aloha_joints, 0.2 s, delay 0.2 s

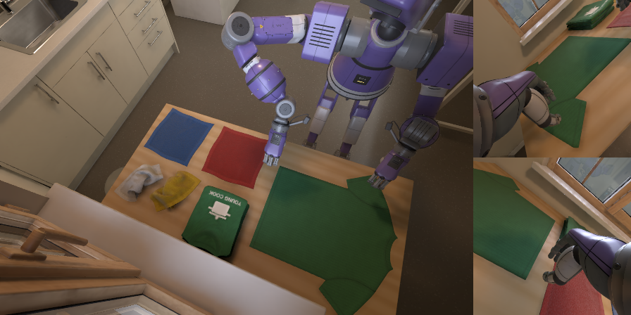R joints -38 124 35 132 36 -53 98, 445 -211 930, 0 0 -100, 100 0 0, 32, tips 15 23 124, 21 70 126, 4 70 125, -12 71 122. L joints 26 17 -7 143 18 -104 9, 385 155 926, 0 0 -100, -97 24 0, 31, tips 15 -24 124, 21 -70 125, 4 -70 125, -12 -71 122. Torso joints 452. Base. Camera 869 -120 1816, -37 -24 -90, -40 91 -8
[0.453, 0.292, -0.128, 2.490, 0.315, -1.808, 0.162, 0.33, 0.015, -0.024, 0.124, 0.021, -0.070, 0.125, 0.004, -0.070, 0.125, -0.012, -0.071, 0.122, -0.659, 2.170, 0.605, 2.300, 0.623, -0.926, 1.713, 0.33, 0.015, 0.023, 0.124, 0.021, 0.070, 0.126, 0.004, 0.070, 0.125, -0.012, 0.071, 0.122, 0.452, 0.000, 0.000, 0.000]

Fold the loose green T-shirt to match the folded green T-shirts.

[0.310, 0.324, -0.081, 2.475, 0.333, -1.658, 0.111, 0.33, 0.015, -0.023, 0.124, 0.021, -0.070, 0.125, 0.004, -0.071, 0.125, -0.012, -0.071, 0.122, -0.819, 2.270, 0.662, 2.244, 0.519, -0.956, 1.841, 0.33, 0.015, 0.023, 0.124, 0.021, 0.071, 0.126, 0.004, 0.070, 0.126, -0.012, 0.071, 0.122, 0.452, 0.000, 0.000, 0.000]
